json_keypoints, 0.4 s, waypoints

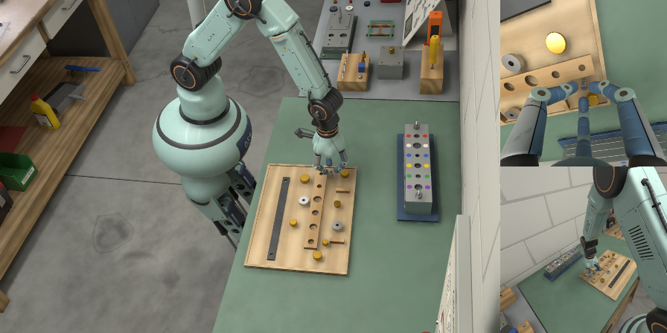R 401 -144 56, -1 0 -100, 69 73 0, 20, tips 0 -18 147, 16 9 147, -16 9 146. Base. Camera 614 -1221 1270, -27 63 -72, 96 23 -16
{"arm": {"points": [402.0, -144.4, 176.4, 387.4, -158.9, 56.5, 415.0, -129.8, 56.3], "thumb": [0.0, -18.3, 146.9], "index": [15.6, 8.7, 146.9], "middle": [-15.7, 9.0, 146.3]}, "base": [0.0, 0.0, 0.000]}

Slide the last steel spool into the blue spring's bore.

{"arm": {"points": [402.2, -144.3, 159.4, 387.4, -158.8, 39.5, 414.9, -129.8, 39.3], "index": [15.6, 8.6, 146.9], "middle": [-15.7, 8.6, 146.3]}, "base": [0.0, 0.2, 0.000]}
